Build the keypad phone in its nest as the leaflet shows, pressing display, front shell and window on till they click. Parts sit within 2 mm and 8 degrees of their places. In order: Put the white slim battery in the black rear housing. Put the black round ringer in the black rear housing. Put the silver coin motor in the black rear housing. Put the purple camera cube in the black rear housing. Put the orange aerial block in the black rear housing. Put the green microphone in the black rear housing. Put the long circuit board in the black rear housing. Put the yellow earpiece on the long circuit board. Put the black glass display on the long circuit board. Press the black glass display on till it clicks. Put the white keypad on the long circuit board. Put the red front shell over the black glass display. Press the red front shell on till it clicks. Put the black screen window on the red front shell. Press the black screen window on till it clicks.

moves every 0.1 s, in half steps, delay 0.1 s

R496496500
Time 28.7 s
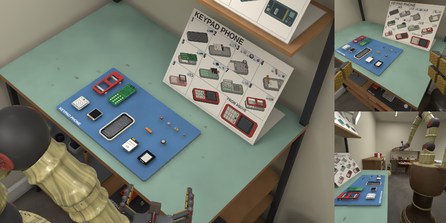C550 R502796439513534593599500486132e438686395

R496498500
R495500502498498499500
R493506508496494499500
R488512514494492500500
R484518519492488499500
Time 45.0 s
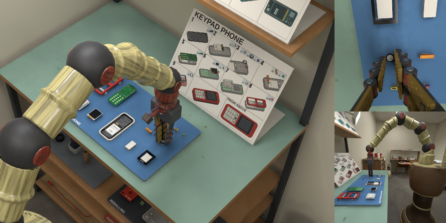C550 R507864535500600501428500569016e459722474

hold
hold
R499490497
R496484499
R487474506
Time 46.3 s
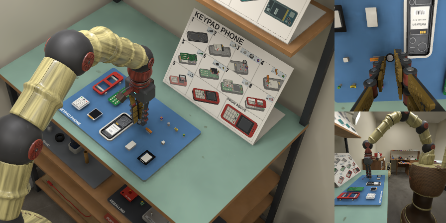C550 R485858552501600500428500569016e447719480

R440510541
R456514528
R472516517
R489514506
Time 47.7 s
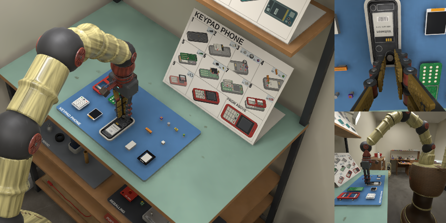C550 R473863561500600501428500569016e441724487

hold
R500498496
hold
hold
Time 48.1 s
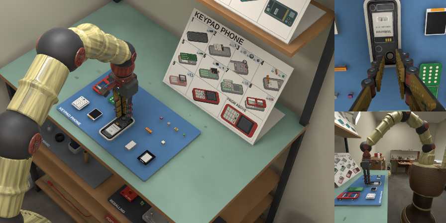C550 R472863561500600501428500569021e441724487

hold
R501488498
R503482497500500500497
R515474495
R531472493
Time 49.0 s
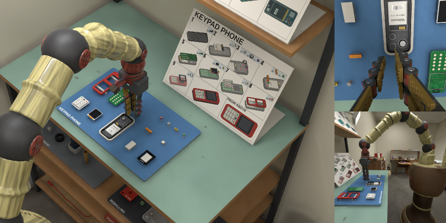C550 R483858559500600500428500569018e446723484

R588500484
R588502486
R579506486
R565510488
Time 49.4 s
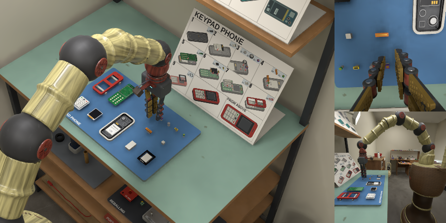C550 R501858557499600500428499569018e455727483

R543512489
R524512494
R508504497
R501500496
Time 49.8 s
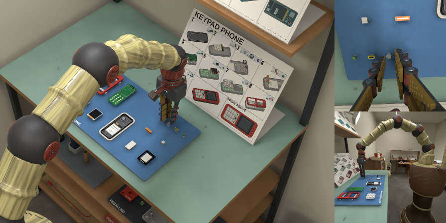C550 R511861555500600500428500569018e461732483

hold
R501496496502500501500
hold
hold
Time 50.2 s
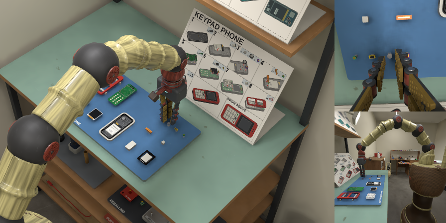C550 R512862555500600501428499569018e461732483

R499504497
R499510497
R500512496
R501506496
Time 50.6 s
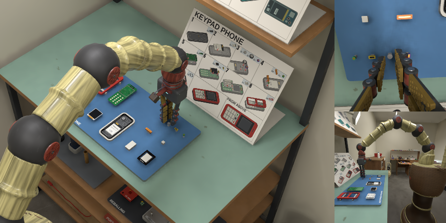C550 R512863555500600501428499569018e461733483

hold
hold
R499496497500500500491
hold
hold
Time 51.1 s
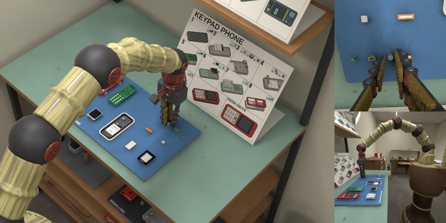C550 R512864555500600501428499569018e462734483

hold
hold
hold
R501496498500500500497
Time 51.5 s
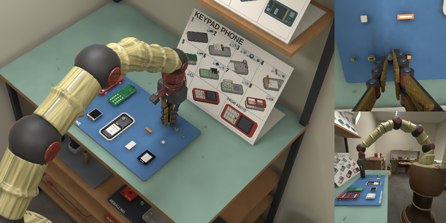C550 R512864555500600501428499569010e462734484

hold
hold
hold
R500490496
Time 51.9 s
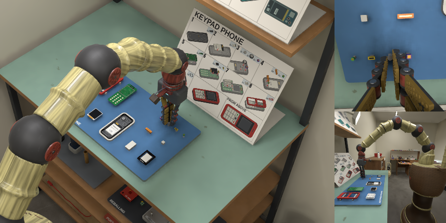C550 R512864555500600501428499569009e462734484

R495484496
R482474497
R461468495
R433468495
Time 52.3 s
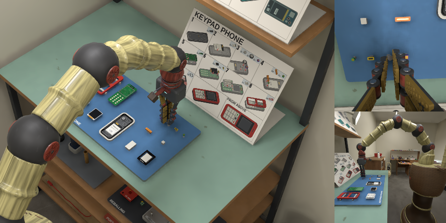C550 R510861555500600501428499569009e461732483

R409476496
R396488497
R394498496
R401506495
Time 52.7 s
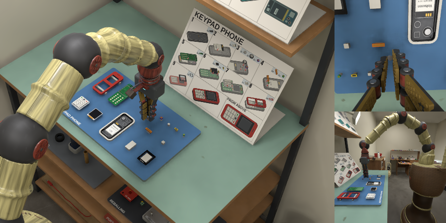C550 R491858555500600501428500569009e451723482

R414510494
R438516494
R460518497
R482516497
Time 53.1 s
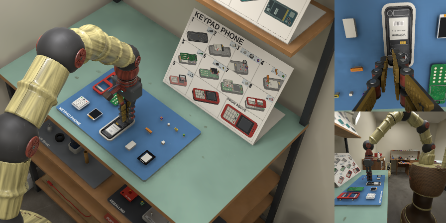C550 R476860554500600501428500569009e442720482

R494510498
hold
hold
hold
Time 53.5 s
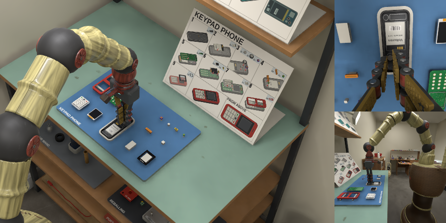C550 R474864554500600500428499569009e442722484

hold
hold
R501498498501500498506
hold
hold
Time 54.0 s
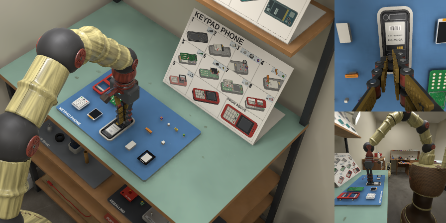C550 R474864554500600501428499569009e442722484

hold
hold
hold
R500490496
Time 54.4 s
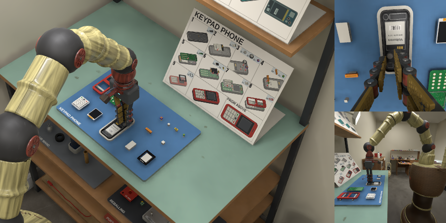C550 R474864554500600501428500569015e442722484

R503482497
R517474500
R533470505500500500503
R558474511
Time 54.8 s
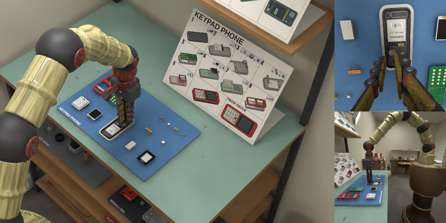C550 R476860555500600501428500569015e442720483

R578482516
R590492517
R592498518
R585504515
